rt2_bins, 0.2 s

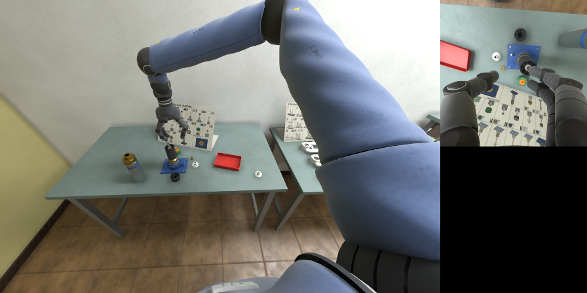R 797 34 238, 0 0 -100, 24 97 0, 59, tips 0 -41 176, 15 40 178, -15 40 178. Base. Head -16 41. Camera 138 -27 706, 72 -21 -66, -28 -96 0

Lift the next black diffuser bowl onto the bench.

0 134 151 120 128 128 128 156 128 128 128 128 128 128 128 128 128 128 128 128 128 128
